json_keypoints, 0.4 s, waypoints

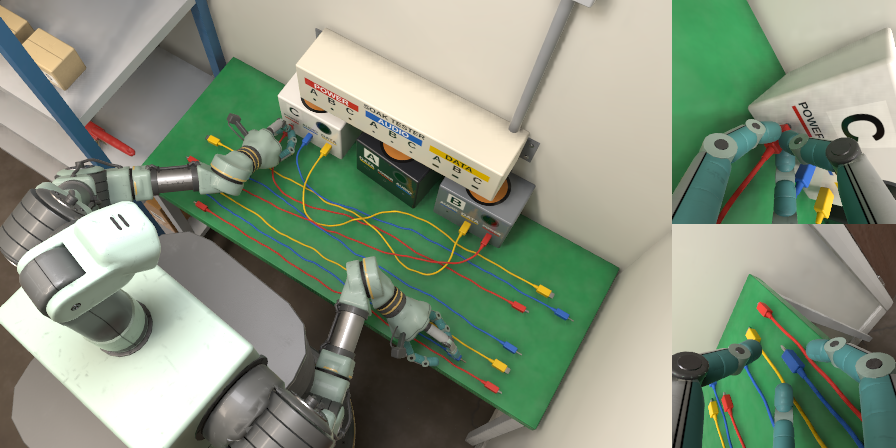R 373 -292 45, 7 -82 -57, -5 57 -82, 45, tips 0 -30 147, 26 15 147, -26 15 147. L 557 292 55, 85 12 -52, 51 8 86, 2, tips 0 4 144, 13 -4 147, -10 -4 147. Base. Camera 60 -323 1372, 27 26 -93, 63 -77 -3
{"right": {"points": [364.8, -194.2, 113.7, 375.2, -310.6, 71.5, 371.7, -273.5, 18.3], "thumb": [0.0, -30.5, 146.7], "index": [26.4, 15.4, 146.7], "middle": [-26.3, 15.1, 146.8]}, "left": {"points": [455.2, 276.9, 116.6, 562.6, 292.4, 64.2, 551.2, 290.7, 45.0], "thumb": [0.0, 3.6, 144.1], "index": [12.9, -4.0, 147.1], "middle": [-9.6, -4.2, 147.0]}, "base": [0.0, 0.0, 0.000]}

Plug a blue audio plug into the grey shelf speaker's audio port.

{"right": {"points": [365.5, -194.0, 113.4, 375.9, -310.5, 71.3, 372.3, -273.3, 17.9], "thumb": [0.0, -31.0, 146.9], "index": [26.9, 15.2, 146.5], "middle": [-27.0, 15.6, 146.3]}, "left": {"points": [463.0, 278.1, 117.9, 574.4, 294.1, 72.3, 555.5, 291.4, 40.4], "thumb": [0.0, -9.5, 135.9], "index": [-16.9, 8.2, 127.3], "middle": [19.1, 10.2, 125.0]}, "base": [0.2, 0.0, 0.000]}
